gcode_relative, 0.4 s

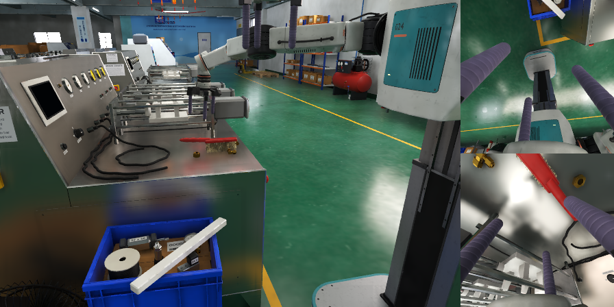R 599 -752 936, 7 -6 -100, -4 100 -6, 116. L 511 -64 1255, 0 0 -100, 0 -100 0, 116. Camera 752 683 1252, -19 -92 -34, -98 20 -1

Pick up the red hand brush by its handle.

T1 G91 G1 X39.6 Y34.5 Z-35.4 A2.7 B-2.4 C-2.1 S116.0
